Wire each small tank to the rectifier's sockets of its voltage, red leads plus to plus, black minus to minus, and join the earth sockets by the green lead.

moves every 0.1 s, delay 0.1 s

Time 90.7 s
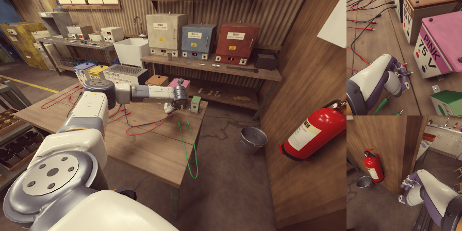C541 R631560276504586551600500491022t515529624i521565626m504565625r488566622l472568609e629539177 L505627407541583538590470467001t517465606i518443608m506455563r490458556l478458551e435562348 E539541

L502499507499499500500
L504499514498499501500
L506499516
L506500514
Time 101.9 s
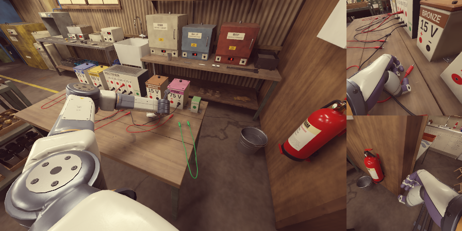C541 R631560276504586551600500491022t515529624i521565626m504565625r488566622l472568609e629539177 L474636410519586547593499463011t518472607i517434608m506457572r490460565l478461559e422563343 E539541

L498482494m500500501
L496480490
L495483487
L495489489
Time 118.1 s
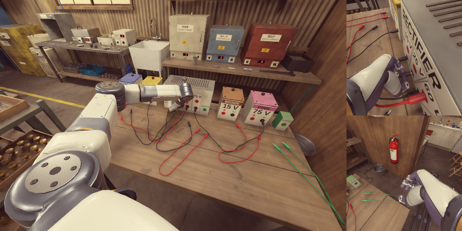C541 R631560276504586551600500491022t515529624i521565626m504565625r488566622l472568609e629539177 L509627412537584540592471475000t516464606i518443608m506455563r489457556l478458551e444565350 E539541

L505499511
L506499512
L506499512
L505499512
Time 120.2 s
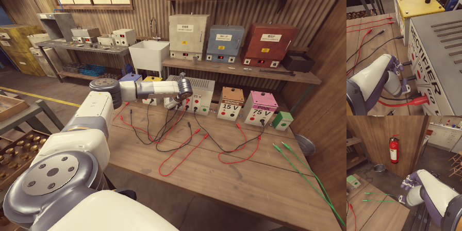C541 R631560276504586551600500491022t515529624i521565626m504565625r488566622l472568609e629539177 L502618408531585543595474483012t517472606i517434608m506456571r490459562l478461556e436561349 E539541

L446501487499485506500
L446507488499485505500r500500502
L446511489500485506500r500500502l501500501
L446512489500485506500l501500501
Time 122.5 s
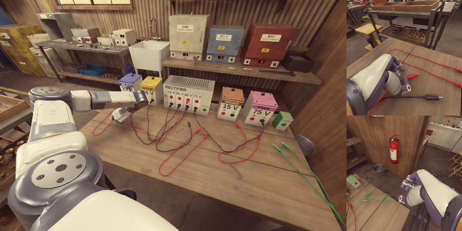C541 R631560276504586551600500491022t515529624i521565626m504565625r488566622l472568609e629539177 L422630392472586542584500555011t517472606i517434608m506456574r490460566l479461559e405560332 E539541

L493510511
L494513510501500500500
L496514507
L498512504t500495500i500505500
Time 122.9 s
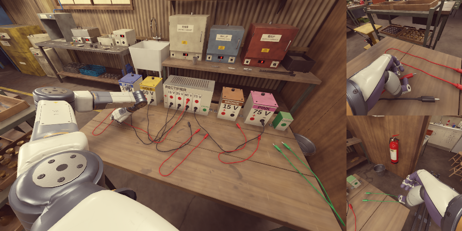C541 R631560276504586551600500491022t515529624i521565626m504565625r488566622l472568609e629539177 L419634396472586543584500555011t517472606i517434608m506456574r490460566l479461559e407562333 E539541

L500508501
L500504500i501505500
Li501505500
L500501500t500499500i501505500
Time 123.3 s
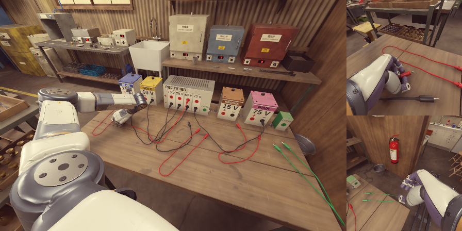C541 R631560276504586551600500491022t515529624i521565626m504565625r488566622l472568609e629539177 L419637397472586543584500555004t518467606i518439608m506456574r490460566l479461559e407562334 E539541

Lt500498500i500505500
Lt500499499i500503498
Lt501492496i502509495m500500498r500499498l500500498
L501500500t502486492i503514491m500500497r500500497
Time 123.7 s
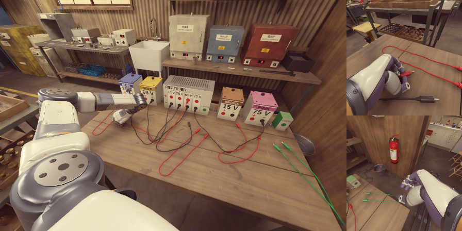C541 R631560276504586551600500491022t515529624i521565626m504565625r488566622l472568609e629539177 L419637397472586543584500555002t518467606i518443608m506456574r490460566l479461559e407562334 E539541

L502494498500501500500i502513493m500500497r500500497l501500497
L504486496500502499500t501491496i501508496m500500497r500500497
L509476497500506498500t500494498i500507497m500500497r500500497l501499498
L515472499500509497500m500500497r500500497l500500498
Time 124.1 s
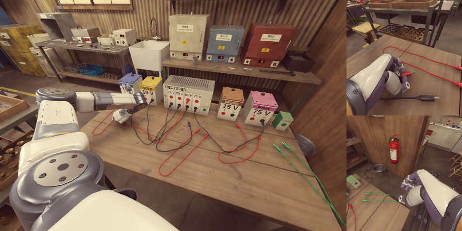C541 R631560276504586551600500491022t515529624i521565626m504565625r488566622l472568609e629539177 L420634396474586543585499553001t518466606i520443608m506456570r490460562l479460556e405561332 E539541

L517476504501513496500t501494497m500500497r500500497l500500498
L516485509501516494500m500500497l500500498
L515493514501517494500m500500497r500499497l500499498
L516496517501517494500
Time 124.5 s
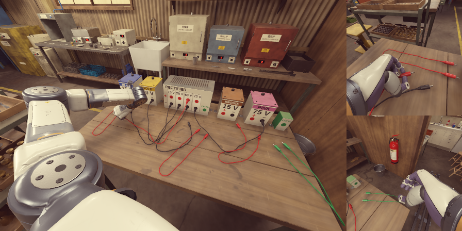C541 R631560276504586551600500491022t515529624i521565626m504565625r488566622l472568609e629539177 L427625398488587548593493536001t517466606i518444608m506456566r490460559l479460553e402558329 E539541

L518499521501518494500m500499498l500499498
L519501522501518493500
L519503523501518493500t501493497i502508496r500499499l500499499
L519503523501518493500t501491496i502509495
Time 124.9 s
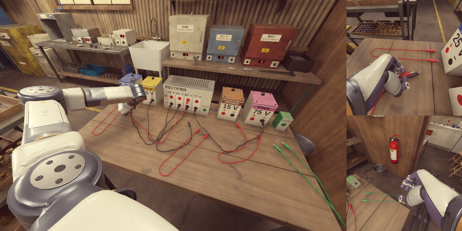C541 R631560276504586551600500491022t515529624i521565626m504565625r488566622l472568609e629539177 L435625406508587549598484513001t517466606i518444608m506455563r490459557l478459551e402558329 E539541

L519503524501518494500t501490495i502510494m500500499r500498499
L518503524501518494500t502488494i502512493
L517503522501516494500t502487493i502513492
L515502520501515494500t502485492i503514491
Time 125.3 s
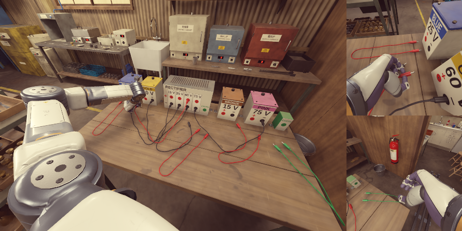C541 R631560276504586551600500491022t515529624i521565626m504565625r488566622l472568609e629539177 L443627416527585546596476489001t517466606i519444608m506455563r490457556l478458551e403559331 E539541

L512502515501512495500e503498504
L508501511500508497500
L505500506500504499500t501487493i502513492
Lt501492496i501508495
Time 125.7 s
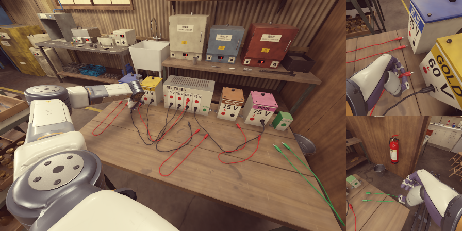C541 R631561276504586551600500491022t515529624i521565626m504565625r488566622l472568609e629539177 L448627421538583541592471475001t517466606i519444608m506455563r490457556l478458551e405559332 E539541

Lt501494497i501507496
hold
hold
L501500506497499501500
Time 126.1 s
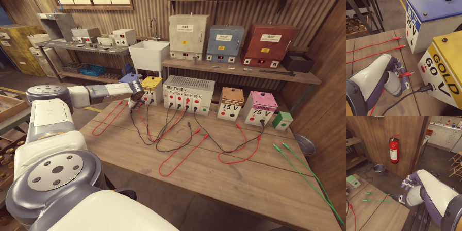C541 R631561276504586551600500491022t515529624i521565626m504565625r488566622l472568609e629539177 L448627421538583541592471474001t517466606i519444608m506455563r490457556l478458551e405559332 E539541

L503499513494498502500
L505499516
L505500515497499501500
L504500511
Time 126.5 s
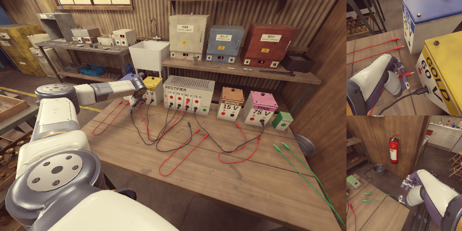C541 R631561276504586551600500491022t515529624i521565626m504565625r488566622l472568609e629539177 L449627426536586537593471478001t517466606i520444608m506455563r490457556l478458551e410560336 E539541

L503499508
L502500506
L502500505
hold
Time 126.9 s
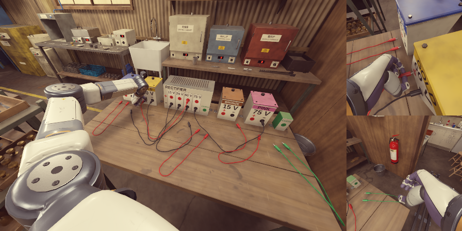C541 R631561276504586551600500491022t515529624i521565626m504565625r488566622l472568609e629539177 L451627429535586536593471478001t517466606i520444608m506455563r490457556l478458551e413561338 E539541

L500500502t501493497
Lt502491496i501509495
Lt502490495i501510494
L501500501t502488494i501512493
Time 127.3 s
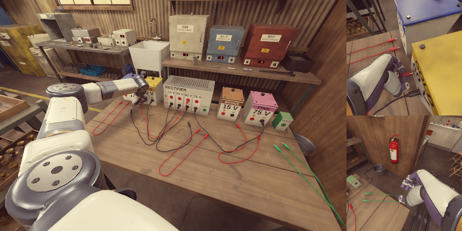C541 R631561276504586551600500491022t515529624i521565626m504565625r488566622l472568609e629539177 L451627429535586537593471478001t517466606i520444608m506455563r490457556l478458551e413561338 E539541

Lt503486493i502513492
Lt503485492i502514491
hold
Li503514491
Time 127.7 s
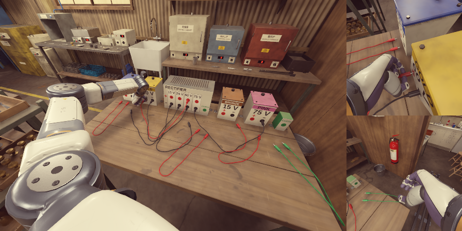C541 R631561276504586551600500491022t515529624i521565626m504565625r488566622l472568609e629539177 L451627429535586537593471478001t516466606i519444608m506455562r490457556l478458551e413561338 E539541

Lt503486492i503513492
L501500501t503487493i503512493
L503500503499500500500t502489494i502511494
L504499506498500500500t503487493i503512493
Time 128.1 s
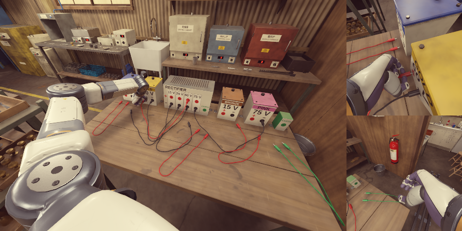C541 R631561276504586551600500491022t515529624i521565626m504565625r488566622l472568609e629539177 L451627430535586537593471478001t517466606i518444608m506455562r490457556l478458551e414561339 E539541

L506499508t503484491i503514490
L506499509t504482489i504517488
L506499510t504480488i504519487
L507499510t505478486i505521484
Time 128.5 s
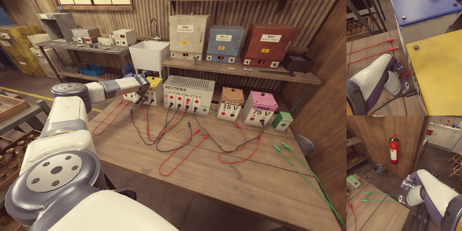C541 R631560276504586551600500491022t515529624i521565626m504565625r488566622l472568609e629539178 L452627432535587535593471479001t516465606i519443608m506455562r490457556l478458551e417561341 E539541

L508499510t506476484i506523482
L508499510t506476484
hold
L508499511
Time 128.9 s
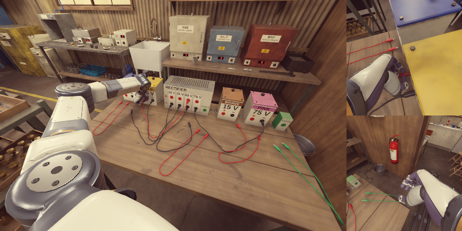C541 R631560276505586551600500491022t515529624i521565626m504565625r488566622l472568609e630539178 L453627433535587535593471479000t514464605i518443608m506455562r490457556l478458551e419562342 E539541

hold
hold
hold
L503499503
L499500498t506482490i505519487
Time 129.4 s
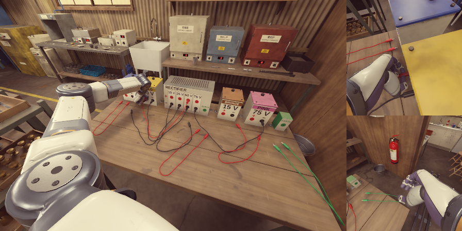C541 R631560276505586551600500491022t515529624i521565626m504565625r488566622l472568609e630539178 L453627433535587535593471480000t513464605i518443608m506455562r490457556l478458551e418562342 E539541

L498500496t502494497i502507496
Lt499501499i500499500
L500500497t498503499i499497500
L499499498t499505500i499495500
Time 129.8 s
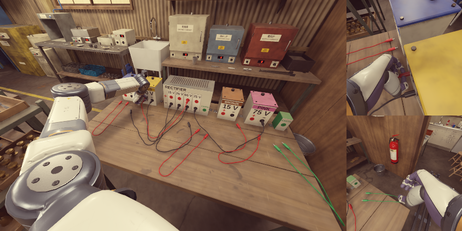C541 R631561276504586551600500491022t515529624i521565626m504565625r488566622l472568609e629539177 L452627432535587535593471479002t514465605i519441609m506455562r490457556l478458551e416561340 E539541

L496494496500500501500t501508501i499492499m500501505r500500503l501502502
L491488494501500502500t503505501m500501506r500501504l500501503
L478485492503500505500t503502501i499497499m500499507r500502507l501502506
L464488491505499508500m500500506
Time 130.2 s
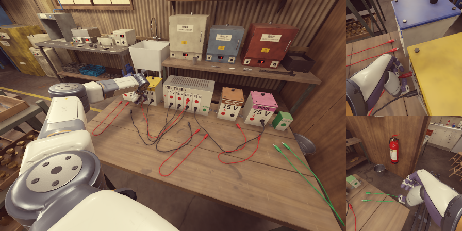C541 R631561276504586551600500491022t515529624i521565626m504565625r488566622l472568609e629539177 L449624430534587536594473478012t515472606i517434608m506456568r490458559l478460553e412560337 E539541

L452498494506499510500t501499500i500501500m500500505r499500503l500500502
L449510497506499511500t501500500r500500502l500500502
L450518501507499511500m500500502r500500502
L454519502507499511500
